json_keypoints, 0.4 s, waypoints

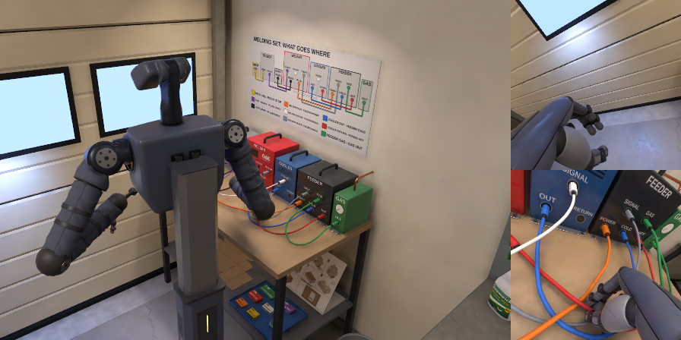R 275 -496 848, 11 -5 -99, -41 -91 -1, 4, tips 16 35 126, 25 54 127, 7 54 127, -9 40 64, -21 39 58. L 290 200 987, 16 -11 -98, -87 -49 -9, 23, tips 15 -28 124, 23 -66 125, 6 -66 125, -10 -40 66, -21 -39 59. Base. Camera -1168 475 1938, 75 -50 -44, -54 -84 3
{"right": {"points": [261.0, -490.6, 967.3, 279.6, -485.3, 848.3, 269.8, -506.9, 848.2], "thumb": [15.6, 35.1, 126.1], "index": [24.5, 53.5, 126.7], "middle": [7.0, 54.0, 127.2], "ring": [-9.5, 40.3, 64.5], "little": [-20.9, 39.4, 58.2]}, "left": {"points": [271.0, 212.8, 1104.5, 271.4, 189.4, 984.8, 308.9, 210.7, 988.6], "thumb": [14.8, -27.9, 124.0], "index": [23.4, -66.2, 125.1], "middle": [6.0, -66.0, 124.8], "ring": [-10.2, -40.4, 65.8], "little": [-21.2, -39.1, 59.5]}, "base": [0.0, 0.0, 0.000]}

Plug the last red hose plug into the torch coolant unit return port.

{"right": {"points": [260.7, -490.8, 967.4, 278.6, -487.2, 848.4, 270.3, -505.4, 848.3], "thumb": [17.4, 60.2, 117.3], "index": [21.5, 40.8, 121.6], "middle": [5.6, 42.3, 120.6], "ring": [-9.4, 40.3, 60.9], "little": [-20.0, 39.9, 54.7]}, "left": {"points": [271.0, 212.8, 1104.5, 271.3, 189.3, 984.8, 309.2, 210.8, 988.6], "thumb": [15.0, -28.0, 124.1], "index": [23.4, -66.3, 125.1], "middle": [6.0, -66.1, 124.8], "ring": [-10.2, -40.3, 65.6], "little": [-21.5, -39.2, 58.9]}, "base": [0.1, 0.0, 0.000]}
